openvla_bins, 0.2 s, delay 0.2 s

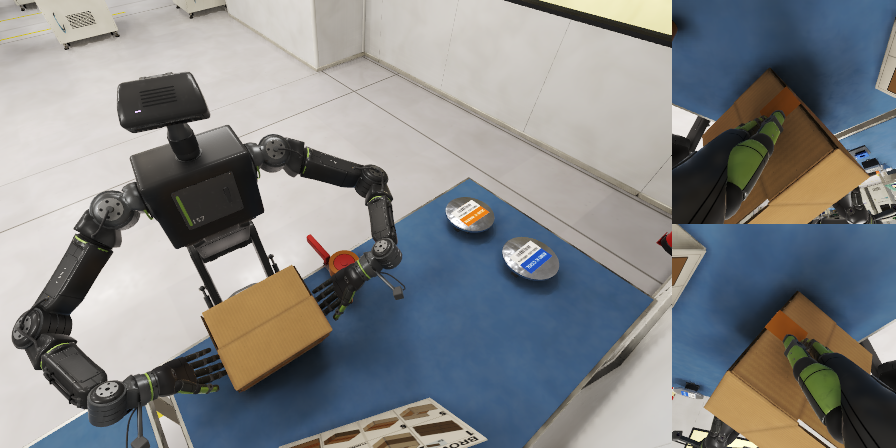R -273 322 821, 87 -45 19, 2 42 91, 31, tips 55 104 74, 27 143 97, 5 155 100, -18 145 97, -40 123 85. L -45 209 911, -83 33 -44, 23 -53 -82, 30, tips 55 -104 74, 27 -144 97, 5 -154 101, -18 -145 98, -40 -123 85. Base. Camera 1851, -3 -66 -75

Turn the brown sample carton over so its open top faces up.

133 139 129 161 112 141 40 128 128 128 128 128 128 128 127 128 128 128 128 128 128 128 133 140 129 162 113 141 41 128 128 128 128 128 128 128 128 128 128 128 128 128 128 128 128 128 128
